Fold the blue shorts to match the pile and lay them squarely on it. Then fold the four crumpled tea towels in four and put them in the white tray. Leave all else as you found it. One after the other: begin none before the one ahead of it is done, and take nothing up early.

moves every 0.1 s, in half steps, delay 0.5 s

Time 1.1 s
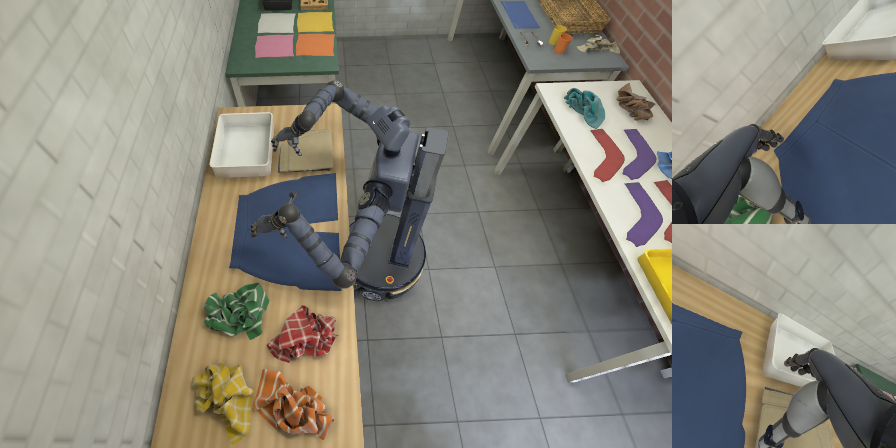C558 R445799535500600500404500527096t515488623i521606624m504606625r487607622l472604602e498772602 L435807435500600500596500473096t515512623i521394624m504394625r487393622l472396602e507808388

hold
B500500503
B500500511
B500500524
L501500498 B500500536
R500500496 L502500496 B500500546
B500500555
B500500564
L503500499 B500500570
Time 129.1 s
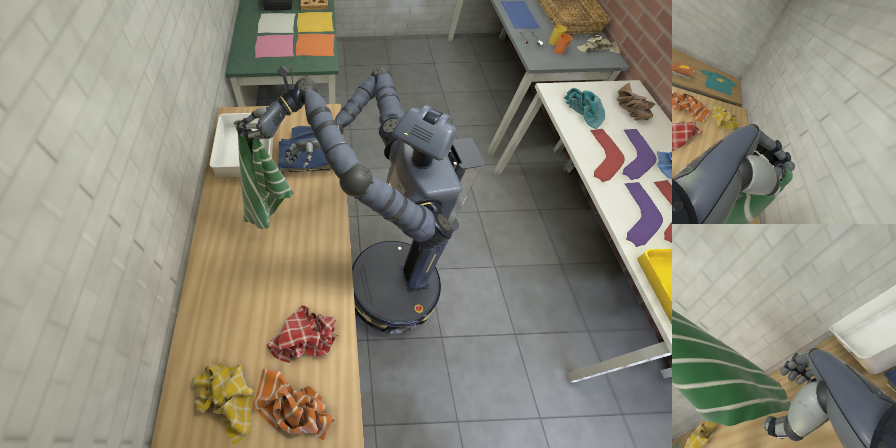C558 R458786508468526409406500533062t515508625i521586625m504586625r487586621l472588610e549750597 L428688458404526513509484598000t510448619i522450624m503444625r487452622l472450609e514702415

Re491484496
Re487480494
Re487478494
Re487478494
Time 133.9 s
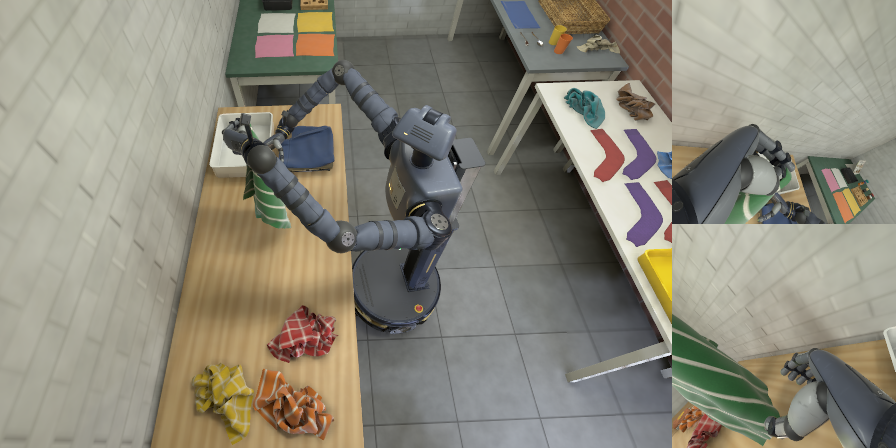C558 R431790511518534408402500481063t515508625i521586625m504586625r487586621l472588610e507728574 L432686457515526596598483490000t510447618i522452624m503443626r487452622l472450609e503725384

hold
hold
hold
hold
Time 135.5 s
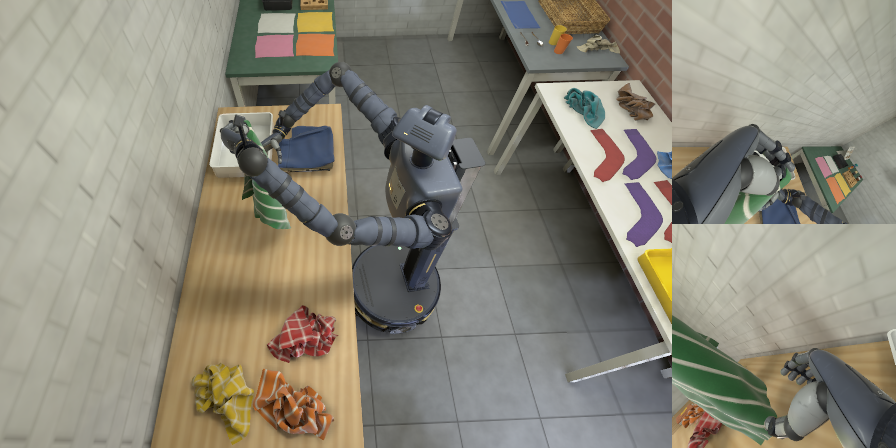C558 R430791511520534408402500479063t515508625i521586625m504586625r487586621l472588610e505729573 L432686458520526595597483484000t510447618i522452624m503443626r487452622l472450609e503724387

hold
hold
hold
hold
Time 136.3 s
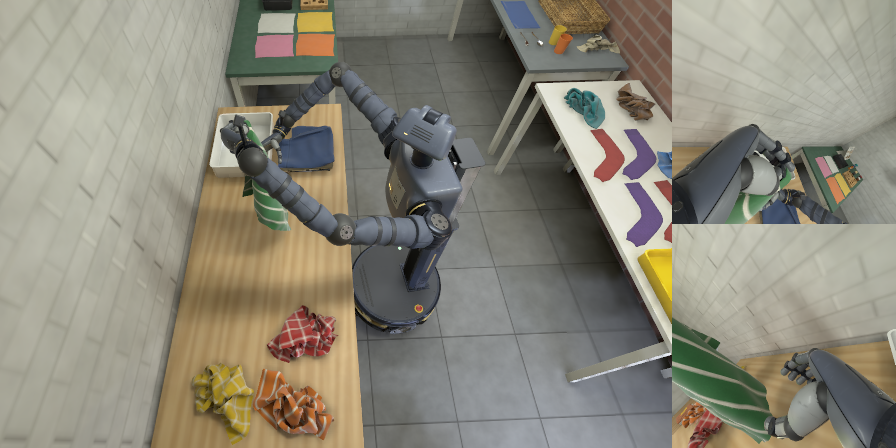C558 R430791511520534408402500479063t515508625i521586625m504586625r487586621l472588610e505729573 L432686458520526595597483484000t510447618i522452624m503443626r487452622l472450609e503724387

hold
hold
hold
hold
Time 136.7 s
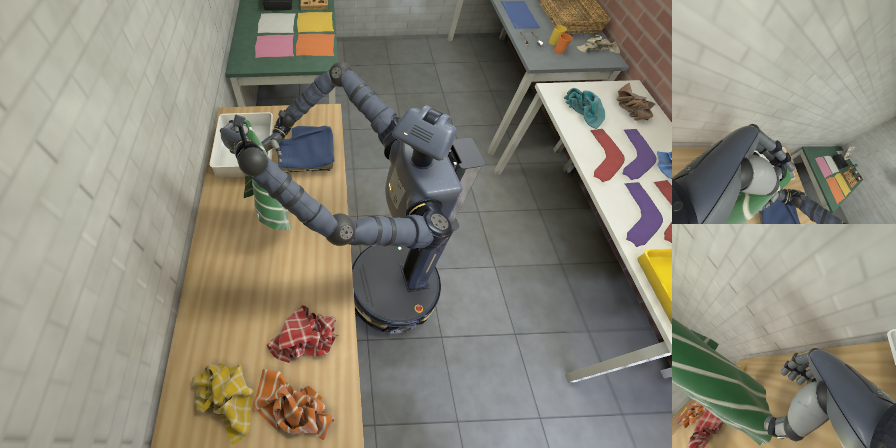C558 R430791511520534408402500479063t515508625i521586625m504586625r487586621l472588610e505729573 L432686458520526595597483484000t510447618i522452624m503443626r487452622l472450609e503724387

hold
hold
hold
hold
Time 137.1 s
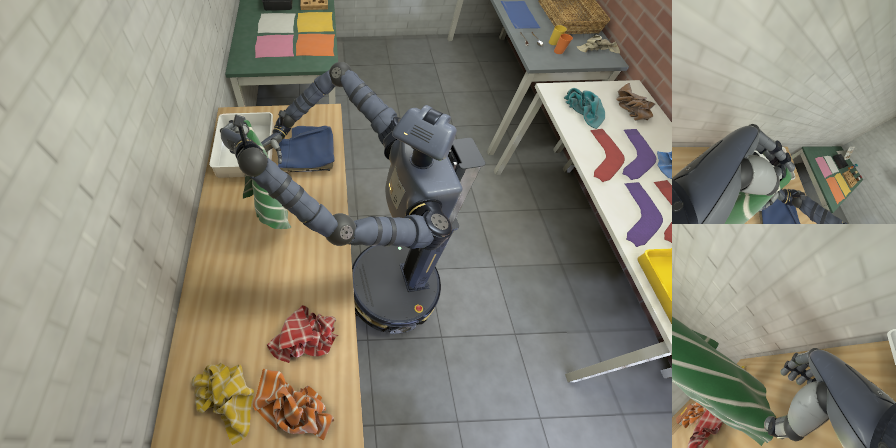C558 R430791511520534408402500479063t515508625i521586625m504586625r487586621l472588610e505729573 L432686458520526595597483484000t510447618i522452624m503443626r487452622l472450609e503724387

hold
hold
hold
hold
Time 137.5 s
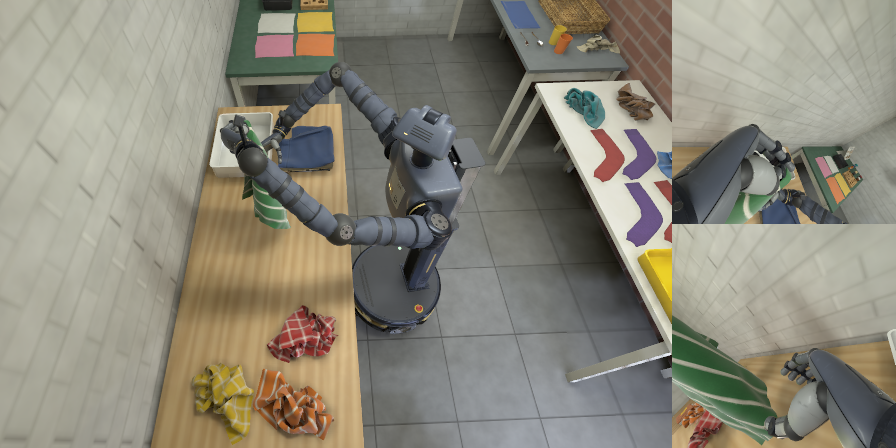C558 R430791511520534408402500479063t515508625i521586625m504586625r487586621l472588610e505729573 L432686458520526595597483484000t510447618i522452624m503443626r487452622l472450609e503724387

hold
hold
hold
hold
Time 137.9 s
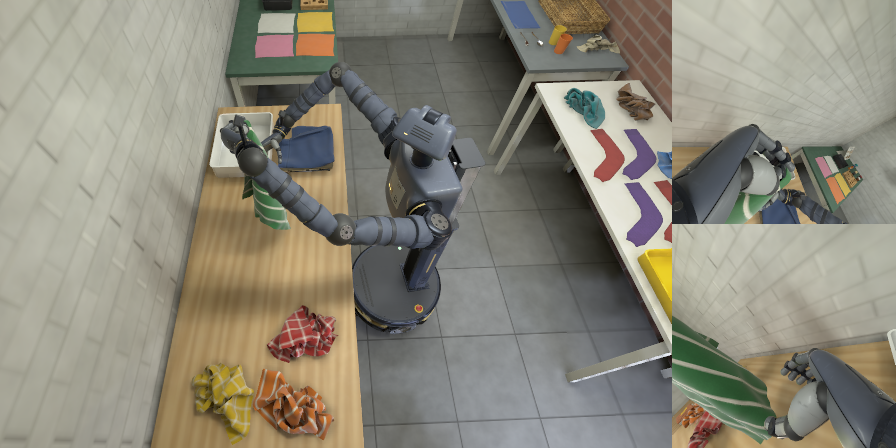C558 R430791511520534408402500479063t515508625i521586625m504586625r487586621l472588610e505729573 L432686458520526595597483484000t510447618i522452624m503443626r487452622l472450609e503724387

hold
hold
hold
hold
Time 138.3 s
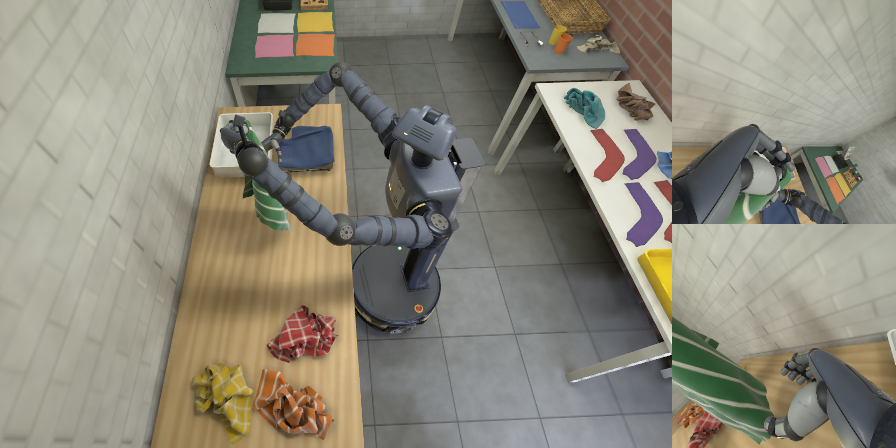C558 R430791511520534408402500479063t515508625i521586625m504586625r487586621l472588610e505729573 L432686458520526595597483484000t510447618i522452624m503443626r487452622l472450609e503724387

hold
hold
hold
hold
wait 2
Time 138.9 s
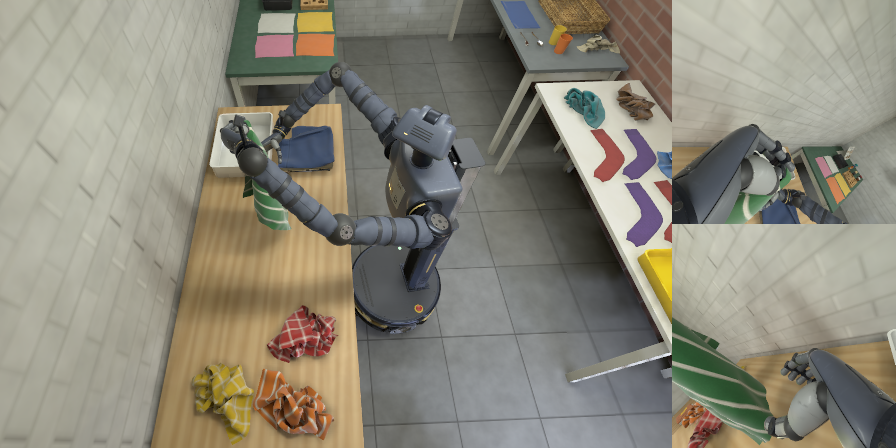C558 R430791511520534408402500479063t515508625i521586625m504586625r487586621l472588610e505729573 L432686458520526595597483484000t510447618i522452624m503443626r487452622l472450609e503724387

hold
hold
hold
hold
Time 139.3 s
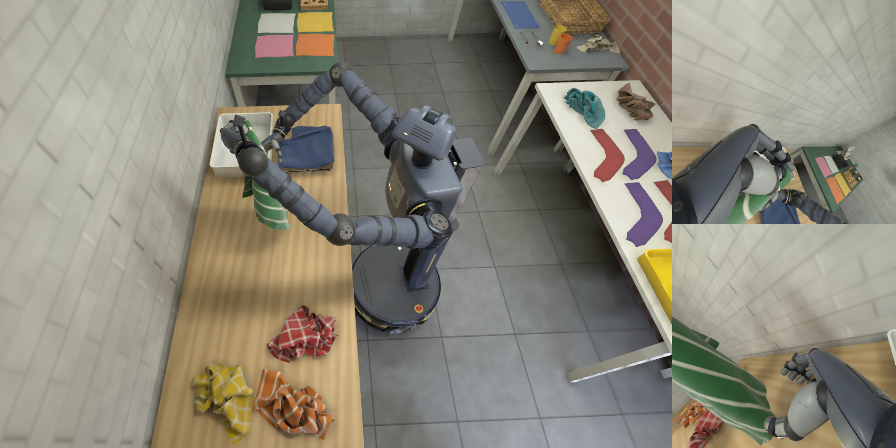C558 R430791511520534408402500479063t515508625i521586625m504586625r487586621l472588610e505729573 L432686458520526595597483484000t510447618i522452624m503443626r487452622l472450609e503724387

hold
hold
hold
hold
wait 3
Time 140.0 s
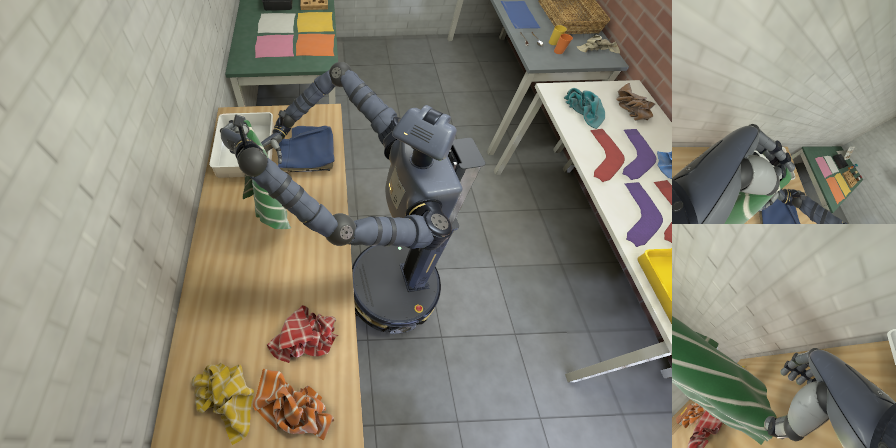C558 R430791511520534408402500479063t515508625i521586625m504586625r487586621l472588610e505729573 L432686458520526595597483484000t510447618i522452624m503443626r487452622l472450609e503724387

hold
hold
hold
hold
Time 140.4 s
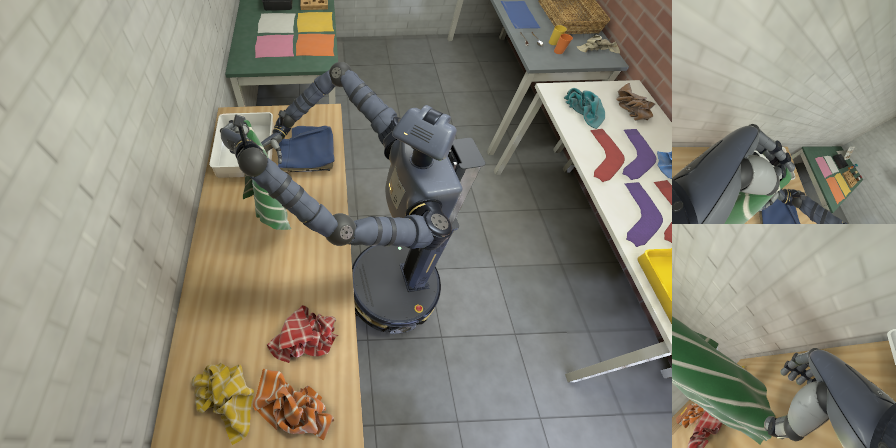C558 R430791511520534408402500479063t515508625i521586625m504586625r487586621l472588610e505729573 L432686458520526595597483484000t510447618i522452624m503443626r487452622l472450609e503724387

hold
hold
L509500500500506500500
L518500500500514500500
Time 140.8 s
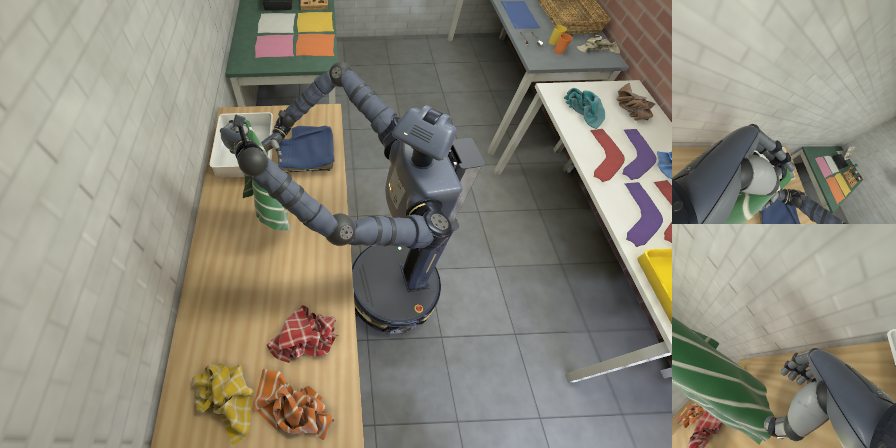C558 R430791511520534408402500479063t515508625i521586625m504586625r487586621l472588610e505729573 L432686458520526595597483484000t510447618i522452624m503443626r487452622l472450609e503724387

L529500501500520500500
L537500503500524500500
L538504504498526499500
L538504505500528500500
L538504505500528500500
L538506505500528500500
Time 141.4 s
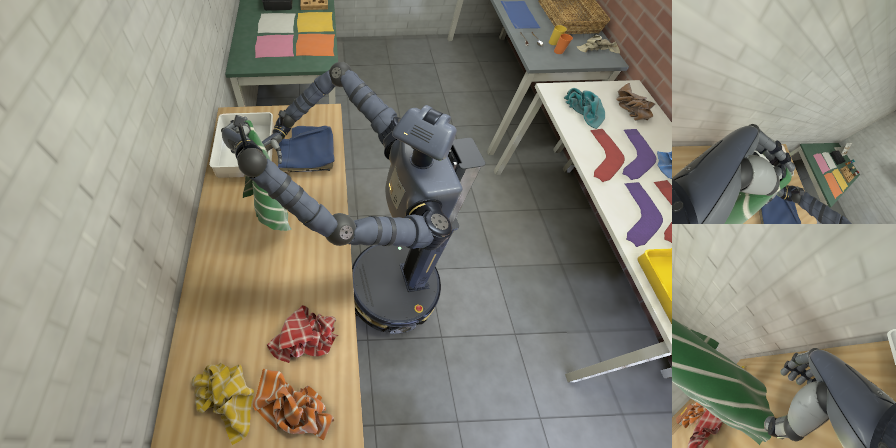C558 R430791511520534408402500479063t515508625i521586625m504586625r487586621l472588610e505729573 L434686458527525593596483477000t510447618i522452623m503443626r487452622l472450609e503724388

L538508505500528500500
L538508505500528500500
L536508504499528502500
L538508505500528500500
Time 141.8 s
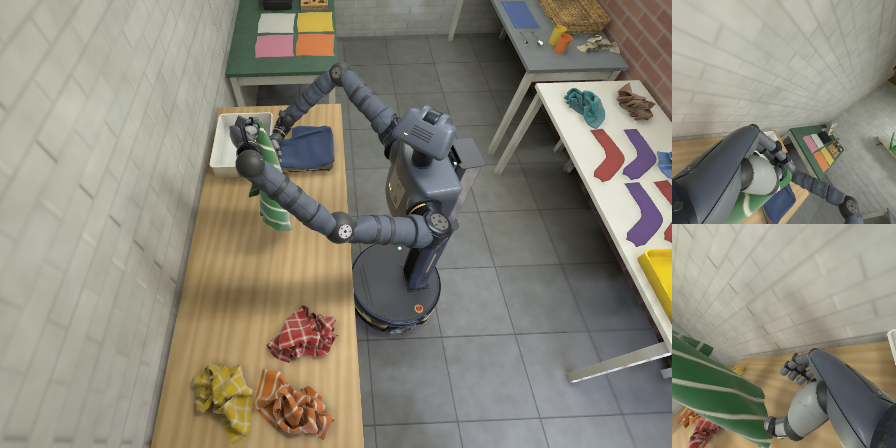C558 R430791511520534408402500479063t515508625i521586625m504586625r487586621l472588610e505729573 L444687458546525585589483457000t510447618i522452623m503443626r487452622l472450609e502724390

L537510507498528499500e504492515
L535510506498526499500e503490513
L538508505500526500500e500494513
L539510506500528500500e500498513
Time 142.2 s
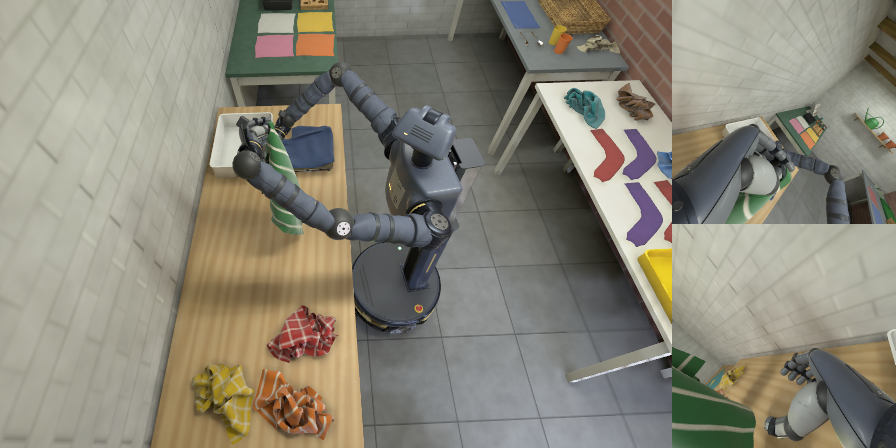C558 R430791511520534408402500479063t515508625i521586625m504586625r487586621l472588610e505729573 L452688459561525575580483442000t510447618i522452623m503442626r487452622l472450609e501724394

L540512509500528500500e498502508
L542514510500528500500e497506505
L536520509500528500500e498504513
L525524508500526500500e500502518
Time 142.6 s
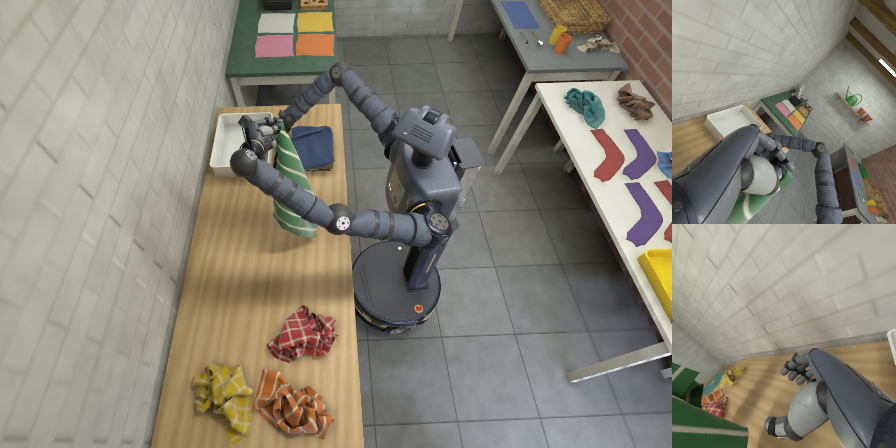C558 R430791511520534408402500479063t515508625i521586625m504586625r487586621l472588610e505729573 L460690460574526562566483427000t510447618i522452623m503442626r487452622l472450609e502723397

L513534504500516500500e495516497
L504546502
R501500498 L499544497
L500532496
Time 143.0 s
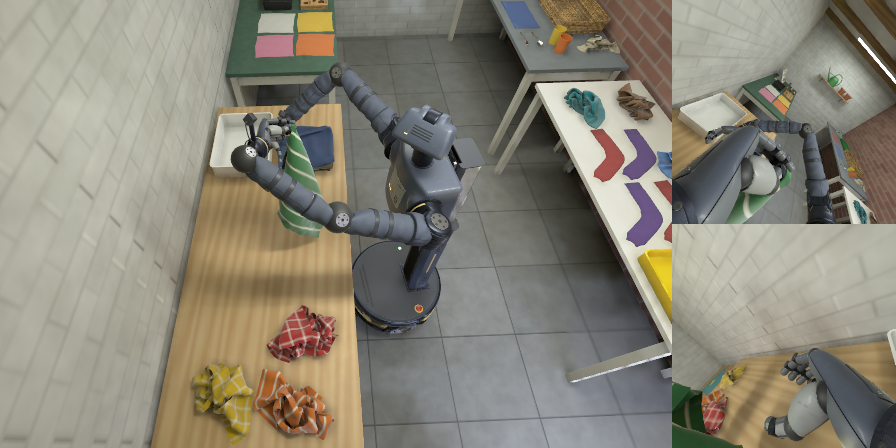C558 R430791511520534408402500479063t515508625i521586625m504586625r487586621l472588610e505729573 L469693461586526545550483415000t510447618i522453623m503442626r487452622l472450609e501724398

L503516499
hold
hold
L500500500i498512494
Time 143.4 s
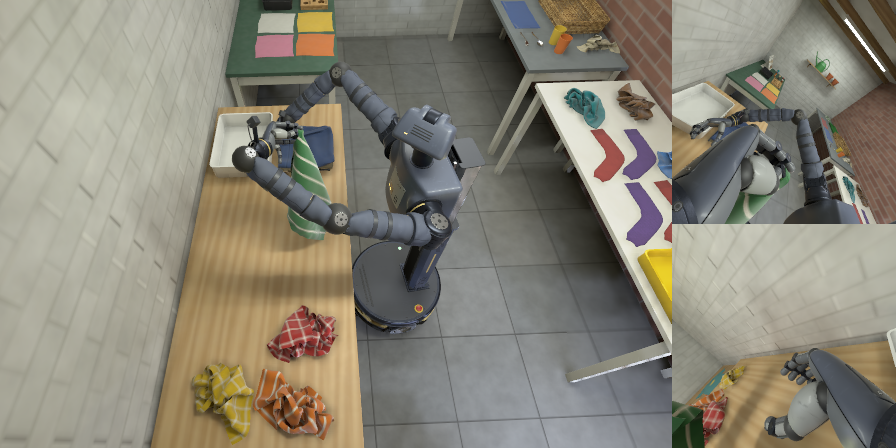C558 R430791511520534408402500479063t515508625i521586625m504586625r487586621l472588610e505729573 L471702462590525537541483411000t510447618i522453623m503442626r487452622l472450609e499730395

hold
hold
hold
L500500500i500513494
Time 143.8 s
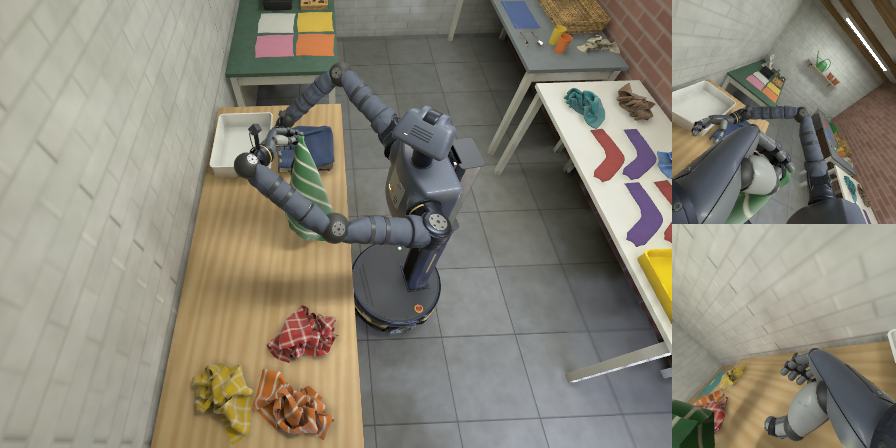C558 R430791511520534408402500479063t515508625i521586625m504586625r487586621l472588610e505729573 L472704462589525537542483411000t510447618i522453623m503442626r487452622l472450609e499732394

hold
hold
L501498498i500504497
Lm502514494
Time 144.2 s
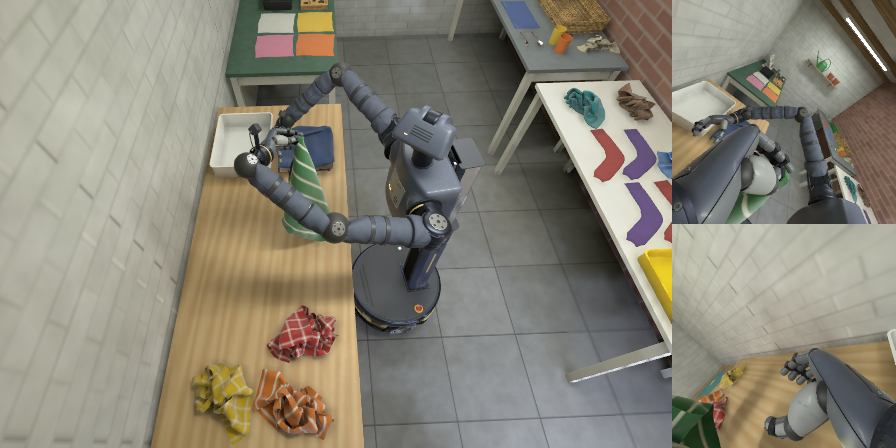C558 R430791511520534408402500479063t515508625i521586625m504586625r487586621l472588610e505729573 L472704462589525537542483411000t508447618i520454623m503442626r487452622l472450609e499732394

R500498500 Li500504498
R500500500 Lt509483490m501514493
Lr500498500l500498500
hold
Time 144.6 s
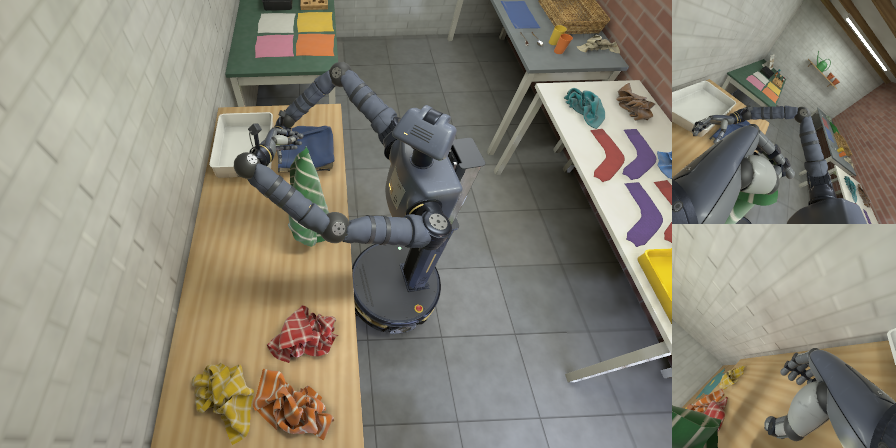C558 R430791511520534408402500479063t515508625i521586625m504586625r487586621l472588610e505729573 L471704462589526537542483411000t510445618i520462619m503441627r487452622l472450609e499732394

Lr500498500
Lt508483491i500504496
Li501504496
Lt507489496i501500498m502513494
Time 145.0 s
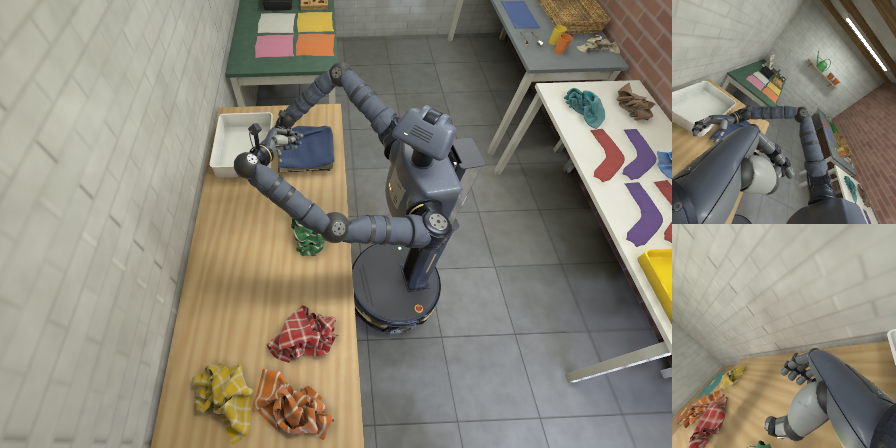C558 R430791511520534408402500479063t515508625i521586625m504586625r487586621l472588610e505729573 L472704462589526537542483411000t510445618i520461620m504441627r487452622l472450609e499732394

Lt506497500i502495501m502510495
Lt505504504i503491503m501508497
R499498502 Lt502512507i503488505m500506498
R496494504503504504500 Lt502512506
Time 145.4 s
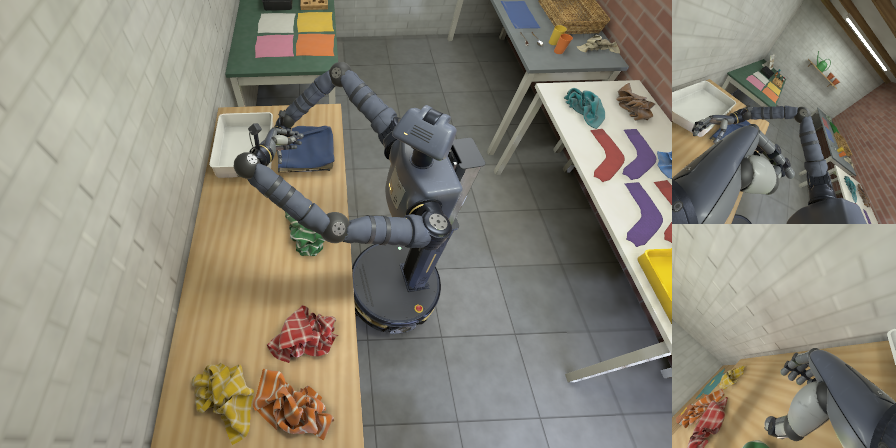C558 R430791511520534408402500479063t515508625i521586625m504586625r487586621l472588610e505729573 L471704462589526537542483411000t510445618i520462619m503441627r487449622l472448609e499732394

R492488507505506507500
R487482512508510511500e512486504 Lt502508503i501496502m500507498
R482478518509512513500e514480503 Lm500506498
R480474522511516514500e520478505 Lt501509503i502496502
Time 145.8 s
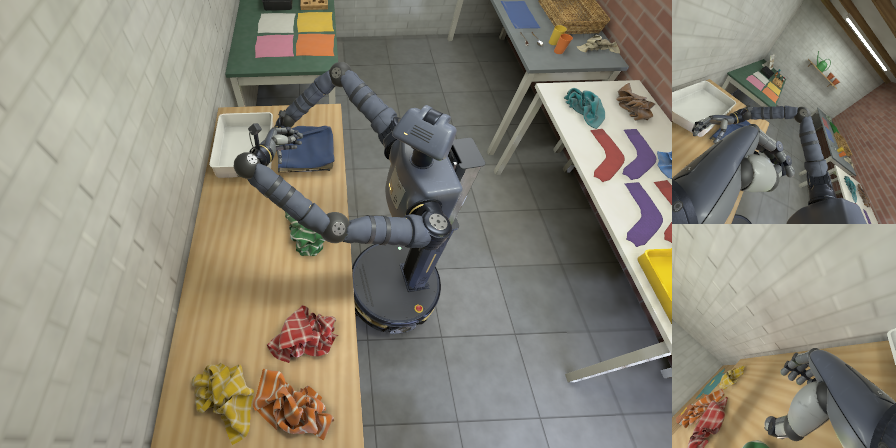C558 R430791511520534408402500479063t515508625i521586625m504586625r487586621l472588610e505729573 L471704462589526537542483411000t511446620i521458619m504441627r487449622l472448609e499732394

R479472528514518516500e524478510
R479468534518520518500e530476511 Lm500505498
R479464541518522518500e533474510 Lt502508502
R481462547521526517500e538474512 Li501497501
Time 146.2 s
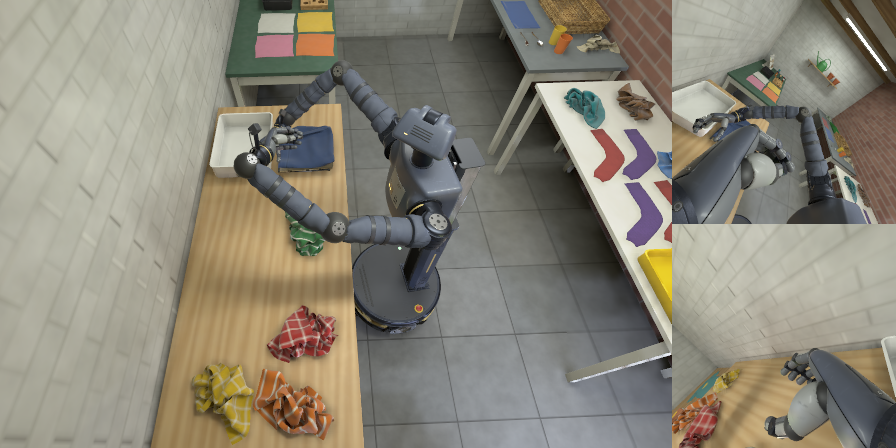C558 R426787514511540409401493486063t515508625i521586625m504586625r487586621l472588610e508726574 L472704462589526537542483411000t511448623i522453621m503443628r487449622l472448609e499732394

R484462550523526516500e542474514 Lt501507502
R490464555524526514500e547476514 Lt501504501i501498501
R497466559526528511500e550478516
R505470563528528507500e555480516 Lm501503499
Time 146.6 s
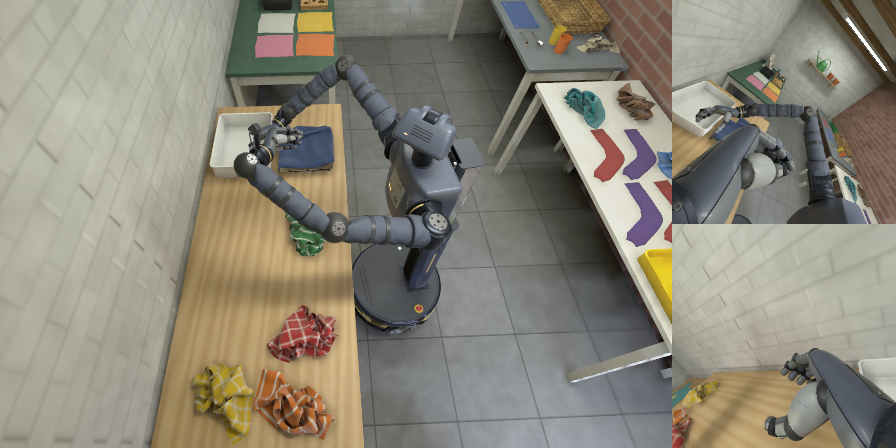C558 R421781522492550414402482499063t515508625i521586625m504586625r487586621l472588610e514721576 L471704462589526537542483411000t512450623i524452622m503444627r487449622l472448609e499732394

R514474563527526504500e556486517
R525480562525524499500e558490518
R532484561523524494500e560496519
R534488562515522492500e557504520
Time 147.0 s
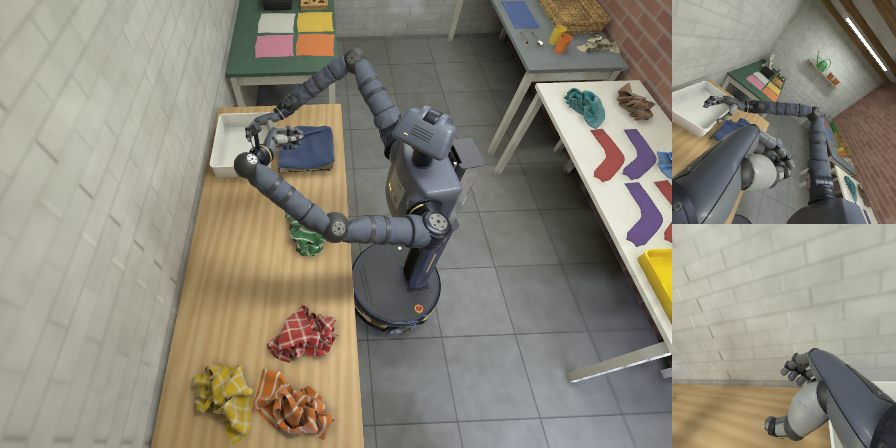C558 R418774534469563428406470514063t515508625i521586625m504586625r487586621l472588610e524716580 L471704462589526537542483411000t512454624i524450623m503446627r487449622l472448609e499732394

R535492560504520493500e555514520
R534496553498518490500e552522521 Li499501500
R535504542495516488500e547528521
R537508529493510487500e543532521
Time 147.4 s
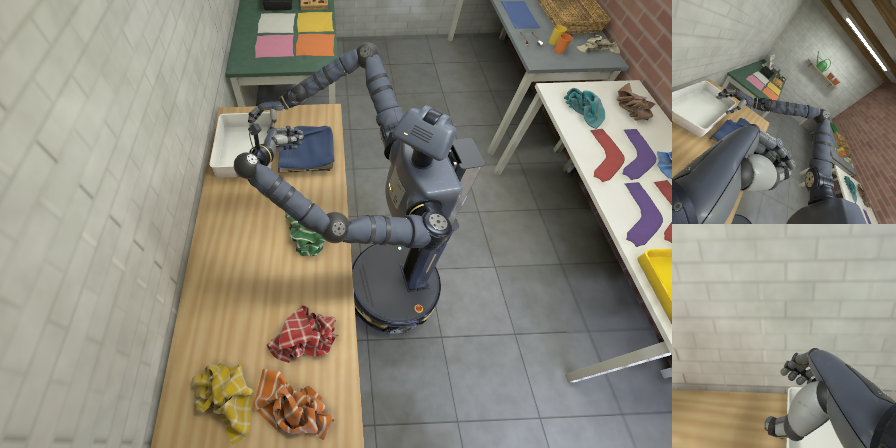C558 R421770547458573446409466525063t515508625i521586625m504586625r487586621l472588610e536714584 L471704462589526537542483411000t513454624i524450623m503447627r487449622l472448609e499732394

R539512515491504487500e537538521
R538514501489500486500e531536518
R536514491489496486500e526536515
R533512483488492487500e522538513
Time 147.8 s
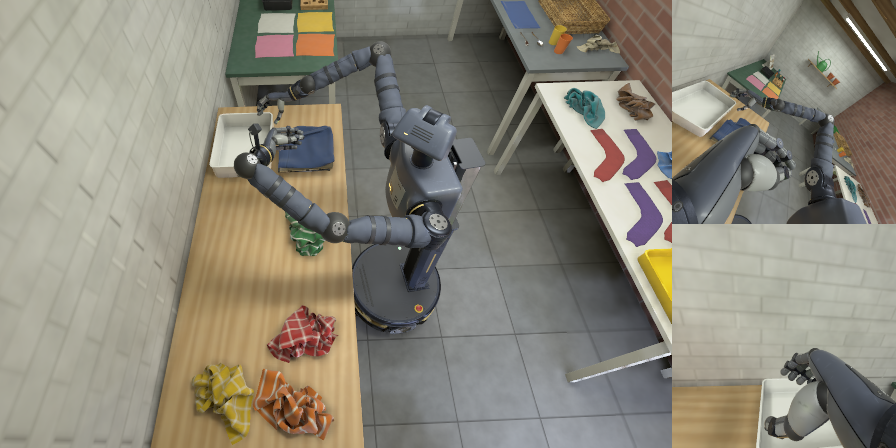C558 R428769559456577454412472537063t515508625i521586625m504586625r487586621l472588610e547719589 L472704462589526537542483411000t512454624i524450623m503447627r487449622l472448609e499732394

R529510474489490490500e516540512
R525506472489488490500e508536511
R523504471488486492500e504532509
R520502470489486495500e507530508
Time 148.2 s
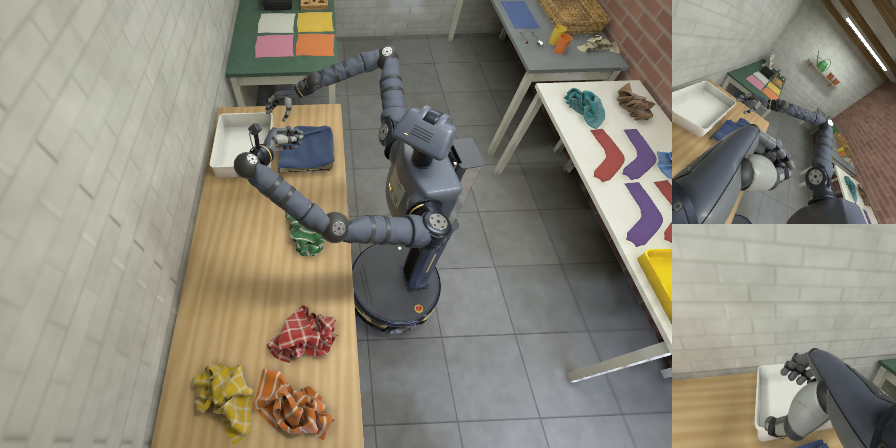C558 R437772562463578449410485541063t515508625i521586625m504586625r487586621l472588610e555726592 L472704462589526537542483411000t512455624i524451623m503447627r487449622l472448609e499732394

R518500469491488496500e502526505
R516500472493488496500e500522504
R514498476493488496500e498518504
R510498480495490497500e498516504
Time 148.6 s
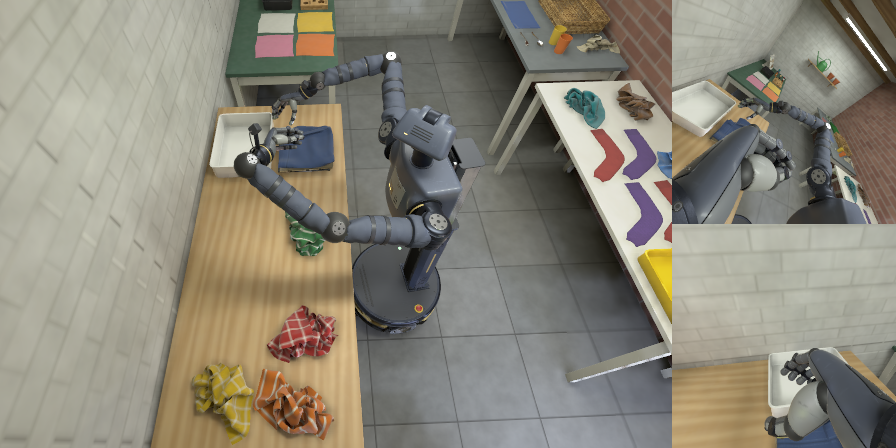C558 R443773556473576441407493535063t515508625i521586625m504586625r487586621l472588610e558733595 L472704462589526537542483411000t512455624i524451623m503447627r487449622l472448609e499732394

R507498486496494498500e501512503
R504498491498496499500 Lt501499501
R503498495
Lm500503498
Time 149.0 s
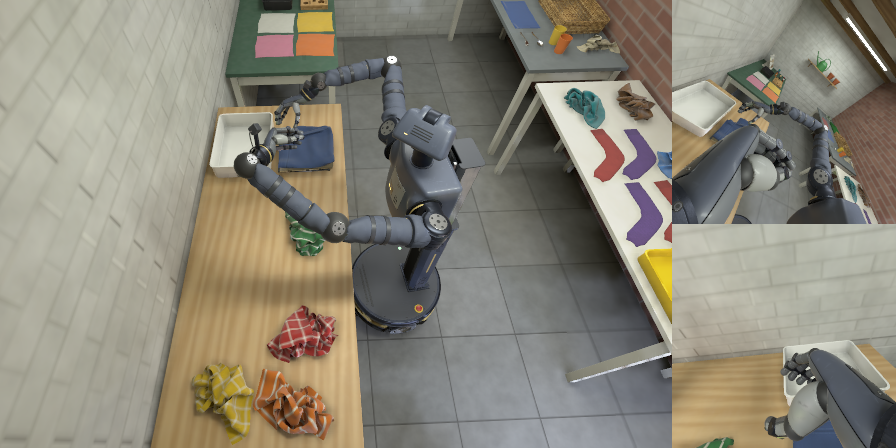C558 R447773550480572434404498526063t515508625i521586625m504586625r487586621l472588610e558738596 L471704462589526537542483411000t512455624i524451623m503447627r487449622l472448609e499732394

Lt500504501i500499500m500502499
hold
Lt500503501m501502499
hold
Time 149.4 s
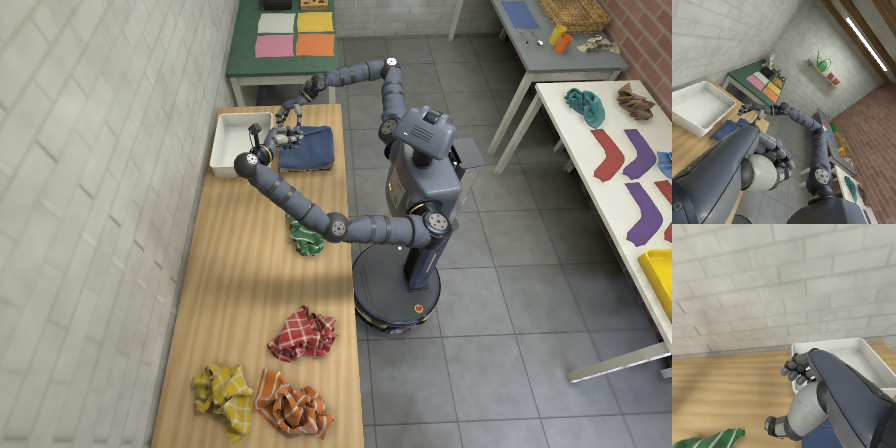C558 R449773547484571431402500522063t515508625i521586625m504586625r487586621l472588610e558740596 L471704462589526537542483411000t512455625i524450623m503447627r487449622l472448609e499732394

Li499500500m501502499
Lt500496499i499502500m500503499
Lt500495499i499503500m500503499
Lt500498499i499501500m500502499
Lt500501500i499500500
hold
